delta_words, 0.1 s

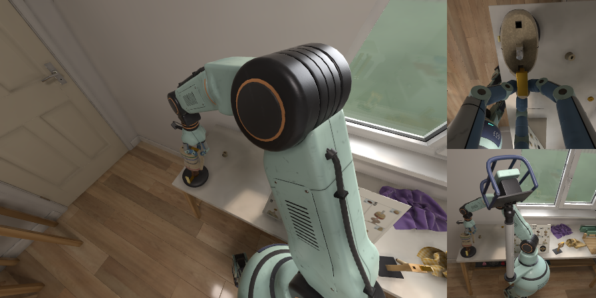R -108 524 395, 4 100 -1, 85 -3 53, 15, tips 0 -13 146, 14 9 146, -14 9 146. Base. Camera 790, 0 79 61, 100 0 0

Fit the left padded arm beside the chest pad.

R down 1 tipnear 1 tipleft 1 close 15t500515492i481490489m518491490 B500500500
